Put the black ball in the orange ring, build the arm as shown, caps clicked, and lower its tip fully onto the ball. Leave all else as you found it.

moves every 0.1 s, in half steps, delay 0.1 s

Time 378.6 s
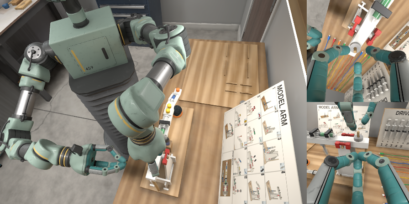C554 R461642295597522491481549415000t500492646i506504647m493504647e344654327 L488632295500600495571503570036t500526646i523487647m478487646e507587364

L594498605
L598498612
L597498611501500498500
L592498608
L592498608
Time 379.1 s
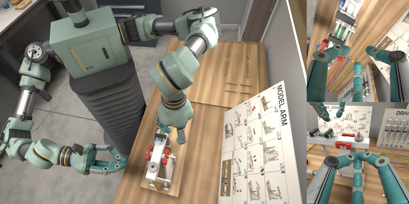C554 R461642295597522491481549415000t500492646i506504647m493504647e344654327 L509632319501600494571503570036t500526646i523487647m477487646e535587387

L595498610501500498500
L597496614
L597498614501500498500
L597498614501500498500
L596498613
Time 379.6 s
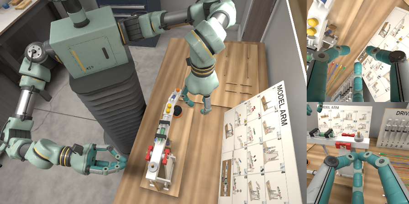C554 R461642295597522491481549415000t500492646i506504647m493504647e344654327 L528632341502600494571503570036t500526646i523487647m477487646e548589407

L596498613501500498500
L594502612
L589520604501500498500
L583542596
L573572585500500496500
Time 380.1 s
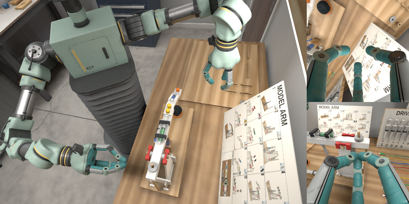C554 R461642295597522491481549415000t500492646i506504647m493504647e344654327 L549634365503600494571502570036t500526646i523487647m477487646e556595433

L565594578
L561606574
L559610573
L557608569
L557604564499498497500
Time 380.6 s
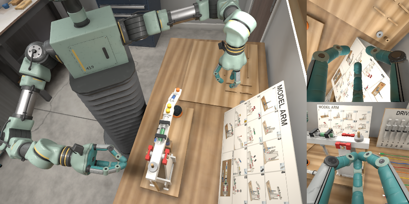C554 R461642295597522491481549415000t500492646i506504647m493504647e344654327 L564655381504600494571501570036t500526646i523487647m477487646e559611452

L564602550
L571600533
L581592504499500497500
L588582481
L577562472
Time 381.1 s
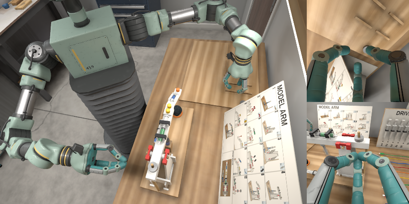C554 R461642295597522491481549415000t500492646i506504647m493504647e344654327 L579677388505600494571501571036t500526646i523487647m478487646e558619461

L557542475
L530520485
hold
hold
hold
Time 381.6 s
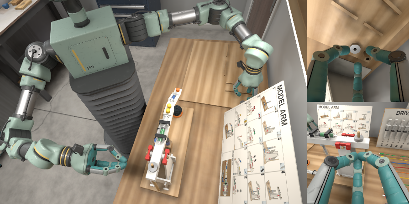C554 R461642295597522491481549415000t500492646i506504647m493504647e344654327 L589685384506600494571500571036t500526646i523487647m477487646e559617453

hold
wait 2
L496496500
L494494499
hold
hold
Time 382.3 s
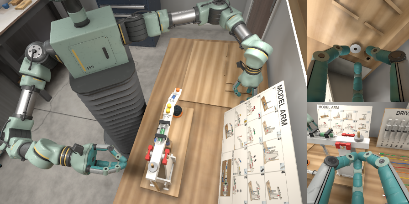C554 R461642295597522491481549415000t500492646i506504647m493504647e344654327 L589685384506600494571500571036t500526646i523487647m477487646e559617453

hold
L497498501
L497502498
L496510495
L494518490e500494477
L496528488e502492473
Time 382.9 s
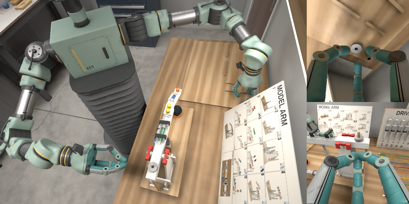C554 R461642295597522491481549415000t500492646i506504647m493504647e344654327 L588687383506600494571500571036t500526646i523487647m477487646e559617452

L497532489
L498536492
L498532496
L498526499
L497516501
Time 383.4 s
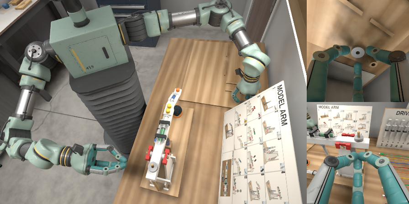C554 R461642295597522491481549415000t500492646i506504647m493504647e344654327 L588694381506600494571500571036t500526646i523487647m477487646e560617448

L498508499
hold
L499498502
hold
Lt500492500i493504500m507504500
Lt500498499i497502499m502501499
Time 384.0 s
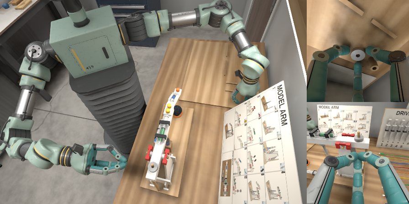C554 R461642295597522491481549415000t500492646i506504647m493504647e344654327 L589696381506600494571500571036t500526646i523487647m478487646e560617448

Lt500495498i493504497m507504497
Lt500495498i492504497m507504497
Lt500495499i494503498m506503498
hold
Li495503498
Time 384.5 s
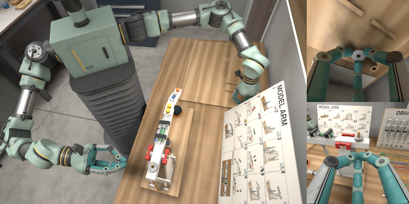C554 R461642295597522491481549415000t500492646i506504647m493504647e344654327 L589696381506600494571500571024t500521646i517490645m483490645e560617448

hold
L497496501501500498500t500496499m504503499
hold
hold
hold
L497494501
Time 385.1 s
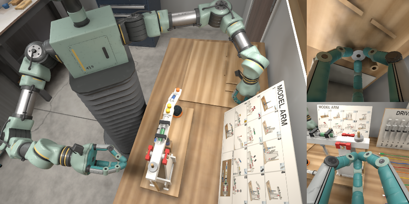C554 R461642295597522491481549415000t500492646i506504647m493504647e344654327 L589696381507600494571500571024t500521646i517490645m483490645e560617448

L497488501
L497472501
L495458504
L489440507t500497499i496503499m504502499
L477426514500502500500t500498499i497502499m503501499
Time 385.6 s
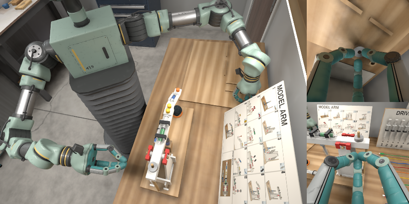C554 R461642295597522491481549415000t500492646i506504647m493504647e344654327 L588690381507600494571499571015t500517645i512493644m487493644e559617449

L455410524500506500500t500501502i502499503m499499503
L434400537500508500500t500502501i503499501m498499501
L418392547500510500500t500498499i498501499m502501499
L413390548500512500500t500501500i501499500m500500501
L423402536500512500500t500497499i497501499m503502499
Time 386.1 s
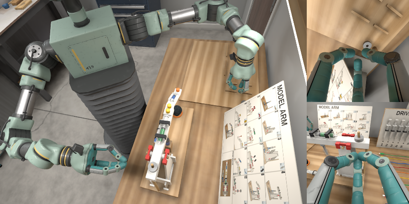C554 R461642295597522491481549415000t500492646i506504647m493504647e344654327 L577672387507600493574500567014t500516645i512493644m488493645e558617459

L449436519t500497499i496502499m504502498
hold
Lt500501502i503499502m497498502
Lt500502501i502499501m499499501
Lt500499500i499501500m502501500
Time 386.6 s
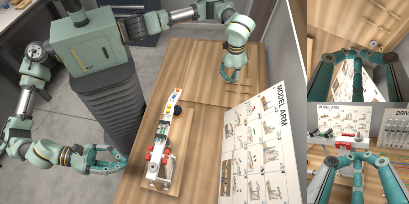C554 R461642295597522491481549415000t500492646i506504647m493504647e344654327 L569662390506600493577500564012t500515646i511494645m489494645e557618463

Lt500501501i501500501m499500501
L504504500t500502501i502499501m497498501
L516516496502498501500t500507501i507496502m492495502
L539542486502494504500t500509500i510494501m489494501
L563566477506492506500t500509500i510494501m490494501
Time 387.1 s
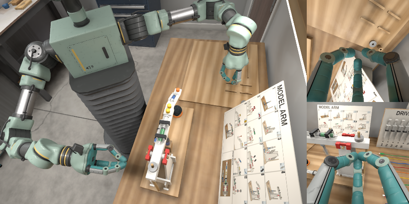C554 R461642295597522491481549415000t500492646i506504647m493504647e344654327 L571664390506600493577500564019t500519646i514492646m486492646e557618463

L579584473508490507500
L584588473508490507500
L572576478506490506500
L555558482503492502500
L534534490502494501500
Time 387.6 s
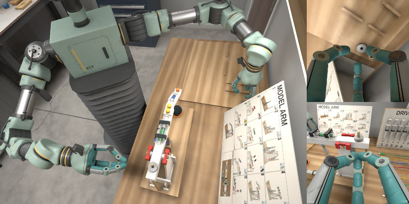C554 R462642295597522491481549415000t500492646i506504647m493504647e344654327 L587682384500600499572500569037t500526646i523487647m477487647e559616451

L515514495
L503502499
hold
hold
L497502498
L496508495
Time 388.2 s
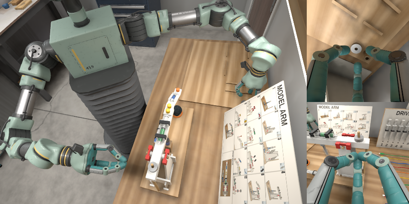C554 R461642295597522491481549415000t500492646i506504647m493504647e344654327 L590685383500600500571500571037t500526646i523487647m477487647e560616446

L495520492
L496528491501502498500
L495536492
L497536493
L495532497
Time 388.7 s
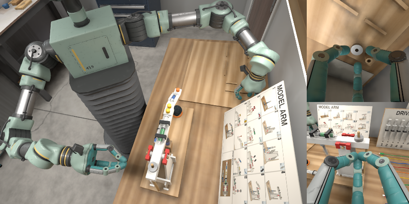C554 R461642295597522491481549415000t500492646i506504647m493504647e344654327 L590690381500600500571499570037t500526646i523487647m477487647e560617444

L497524501
L496514502
L496508502
L497502501
hold
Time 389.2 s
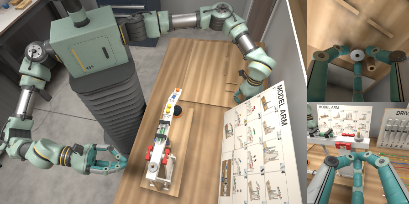C554 R461642295597522491481549415000t500492646i506504647m493504647e344654327 L590696381501600500571499570037t500526646i523487647m477487647e560618442

hold
Lt500497500i496502500m504502500
Lt500490500i491505500m509505500
Lt500497499i495503498m504503498
Lt500499501i497501500m502502500
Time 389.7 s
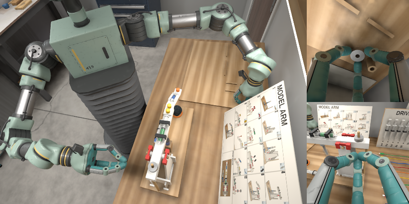C554 R461642295597522491481549415000t500492646i506504647m493504647e344654327 L590696381501600500571499570027t500521646i519489647m481489647e560618442

Lt500499499i497502498m503502498
Lt500494498i493504497m508504497
Li492505497
hold
Li493503497m507504497
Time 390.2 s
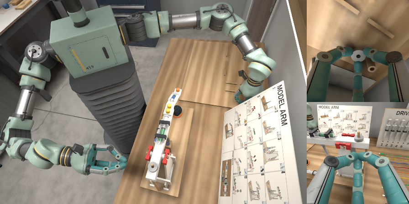C554 R461642295597522491481549415000t500492646i506504647m493504647e344654327 L590697381501600500571499570025t500521646i517491646m482490646e560618442

hold
hold
L497492501
L497486501
L496472502
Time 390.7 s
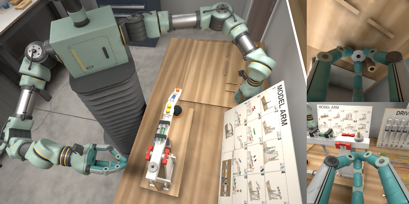C554 R461642295597522491481549415000t500492646i506504647m493504647e344654327 L590696381501600500571499570024t500521646i517490646m482490646e560618442

L495456504
L486436508
L475420515500502500500
L454408526500506500500
L436402537500510500500
